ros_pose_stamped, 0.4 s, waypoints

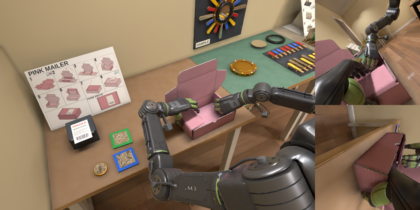R 541 -97 21, 76 -9 -64, -7 97 -21, 4, tips 15 36 124, 19 56 126, 3 54 125, -13 51 121, -27 51 109. L 512 101 79, 3 -45 -89, -4 89 -45, 76, tips 16 2 124, 21 -90 125, 4 -89 125, -12 -90 121, -27 -92 108. Base. Camera -31 450 786, 67 -25 -70, -42 -90 -8
right_pose: {position: {x: 0.5413, y: -0.0972, z: 0.0206}, orientation: {x: -0.076, y: 0.903, z: -0.083, w: 0.415}}
right_gripper: {position: 0.0038}
right_thumb: {thumb_x: 0.0149, thumb_y: 0.0363, thumb_z: 0.1243}
right_index: {index_x: 0.0194, index_y: 0.0561, index_z: 0.1256}
right_middle: {middle_x: 0.0035, middle_y: 0.0541, middle_z: 0.1247}
right_ring: {ring_x: -0.0126, ring_y: 0.0511, ring_z: 0.1214}
right_little: {little_x: -0.0272, little_y: 0.0513, little_z: 0.1093}
left_pose: {position: {x: 0.5119, y: 0.1010, z: 0.0787}, orientation: {x: -0.025, y: 0.972, z: -0.232, w: 0.007}}
left_gripper: {position: 0.0763}
left_thumb: {thumb_x: 0.0156, thumb_y: 0.0016, thumb_z: 0.1241}
left_index: {index_x: 0.0209, index_y: -0.0900, index_z: 0.1255}
left_middle: {middle_x: 0.0043, middle_y: -0.0893, middle_z: 0.1254}
left_ring: {ring_x: -0.0123, ring_y: -0.0896, ring_z: 0.1214}
left_little: {little_x: -0.0270, little_y: -0.0916, little_z: 0.1083}
base: {forward: 0.0000, left: 0.0000, turn_left: 0.000}

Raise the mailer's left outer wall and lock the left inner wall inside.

right_pose: {position: {x: 0.5396, y: -0.1005, z: 0.0082}, orientation: {x: -0.080, y: 0.895, z: -0.087, w: 0.429}}
right_gripper: {position: 0.0000}
right_thumb: {thumb_x: 0.0182, thumb_y: 0.0634, thumb_z: 0.1126}
right_index: {index_x: 0.0196, index_y: 0.0413, index_z: 0.1196}
right_middle: {middle_x: 0.0045, middle_y: 0.0477, middle_z: 0.1216}
right_ring: {ring_x: -0.0121, ring_y: 0.0483, ring_z: 0.1201}
right_little: {little_x: -0.0272, little_y: 0.0517, little_z: 0.1093}
left_pose: {position: {x: 0.5153, y: 0.1043, z: 0.0737}, orientation: {x: -0.022, y: 0.977, z: -0.213, w: 0.005}}
left_gripper: {position: 0.0685}
left_thumb: {thumb_x: 0.0147, thumb_y: 0.0009, thumb_z: 0.1244}
left_index: {index_x: 0.0209, index_y: -0.0817, index_z: 0.1255}
left_middle: {middle_x: 0.0043, middle_y: -0.0809, middle_z: 0.1255}
left_ring: {ring_x: -0.0123, ring_y: -0.0812, ring_z: 0.1214}
left_little: {little_x: -0.0275, little_y: -0.0841, little_z: 0.1095}
